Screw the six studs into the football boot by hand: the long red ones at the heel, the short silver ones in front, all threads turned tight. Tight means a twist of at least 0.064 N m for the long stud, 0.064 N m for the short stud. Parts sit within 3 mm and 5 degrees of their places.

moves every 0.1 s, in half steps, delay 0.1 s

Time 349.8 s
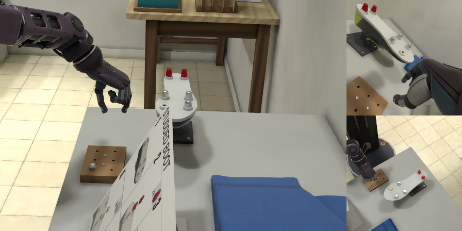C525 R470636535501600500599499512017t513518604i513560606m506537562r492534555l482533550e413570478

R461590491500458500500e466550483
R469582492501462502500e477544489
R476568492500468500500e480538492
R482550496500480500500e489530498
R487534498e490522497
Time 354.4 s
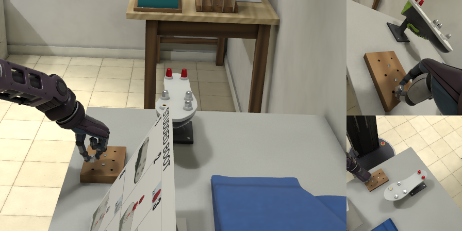C525 R460661531500600500588500547005t513526604i514550606m506537554r492534549l482534544e405584474

R521396511500522500500
R531394514498524501500t502509498m500501499r500501499l500501499
R542400521498524501500
R552404526500522500500
R562418531500522500500
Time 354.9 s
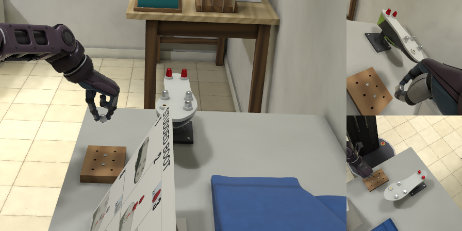C525 R467636534500600500595500530005t513526604i514550606m506538553r492535547l481535543e406576474

R577434536500524500500
R590456542500524500500
R597478544500522500500e580478567
R594494542500522500500e574490569
R581502536499522498500e562498565
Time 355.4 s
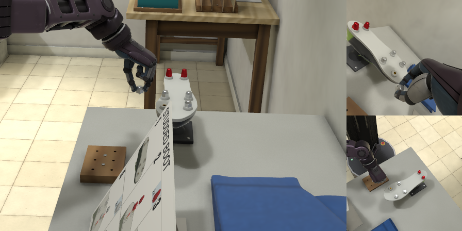C525 R488624543499600500599501511005t513526605i514550606m506538553r492535547l481535542e422569485

R559512528499518498500
R536520517
R516518509
R503510503
R499502503499500498500
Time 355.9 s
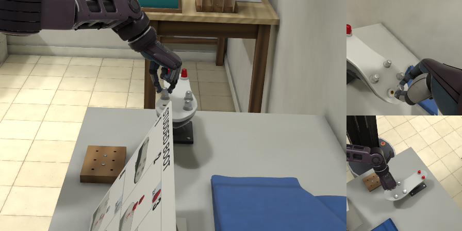C525 R499627548499600500600501501005t513526605i514550606m506538553r492535547l481535542e433570497

hold
hold
R500512500
R500526500
R498530501
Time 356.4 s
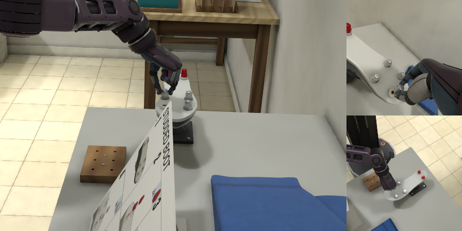C525 R499629548500600500600500501005t513526605i514550606m506538553r492535547l481535542e433571497

R498522501
R499512503
R499506503
Ri500492497r500501499
R499500503
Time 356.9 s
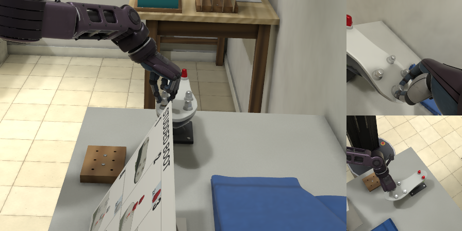C525 R499633548500600500600500501005t513526605i514549606m506538553r492535547l481535542e433573497

Rt502510497
hold
hold
R499502503t501505499i501496499
R499504503t499500500i500499500
Rt500498500i500502500
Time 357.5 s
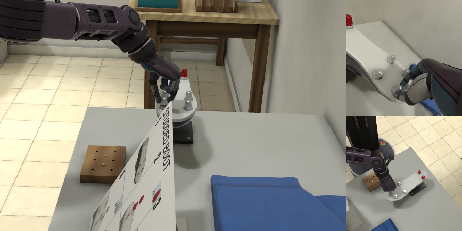C525 R499633548500600500600500501006t513526605i513550605m506538553r492536547l481535542e433574497

R499504503500502500500t500496500i499504500
Rt500494500i499508500m500500502r500499501l500500501
Rm500497504r500498505l501498504
R496496501t500498500i500504500m500499504r500499504l500499503
Rm500499506r500498504l501499505
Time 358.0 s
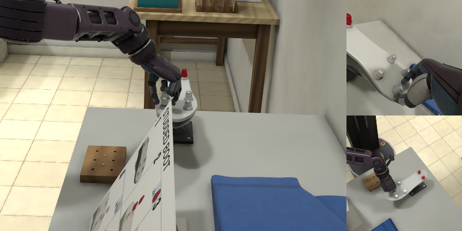C525 R500634548500600500600500500015t513520605i512558606m506536555r492534549l482534545e433574497

Rt500501500r500499504
Rt500507500i501494500m499500505r500499505l501499504
Ri500494500
Ri500494500
Rt499505500i500494500
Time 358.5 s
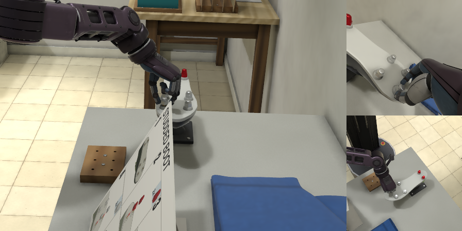C525 R499634548500600500600500500007t513525605i513553606m505536562r492533555l483533550e433574497

Rt500500499i501494500
Rt500502499i500497499
Rt501507498i501493497r500501499
Rt501513497i502489496m500500498r500500498l500500498
Rt501516495i502487495r500500497
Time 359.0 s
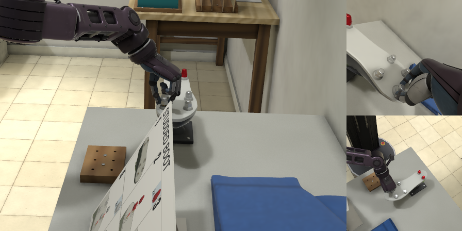C525 R499634548500600500600500500005t513526605i513550605m505537562r492534555l483533550e433574497

Rm500500497
Ri502486495m500500497r500500498l501500498
Rr500500498
Rm500500497r500500498l501500498
hold
Rm500500497r500500498l500500498
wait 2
